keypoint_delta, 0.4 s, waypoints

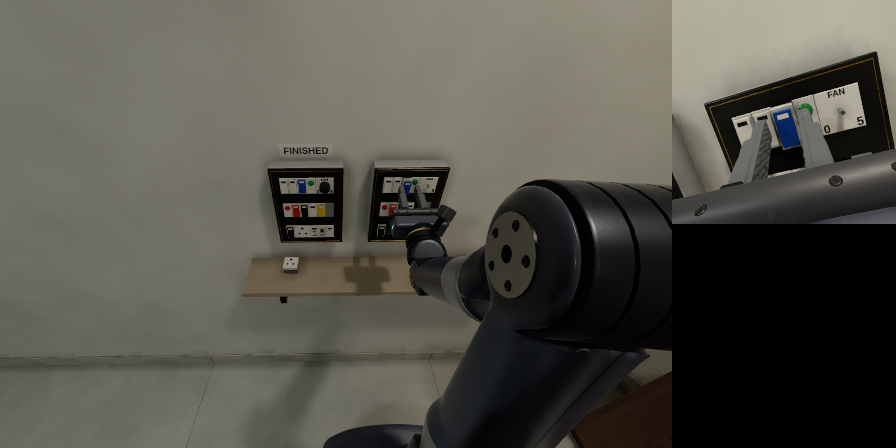R 177 343 535, -2 -22 98, 100 0 2, 28. Base. Camera 1459, 0 64 77, 100 0 0

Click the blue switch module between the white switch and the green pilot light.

R500500500527500500472500499 B500500500
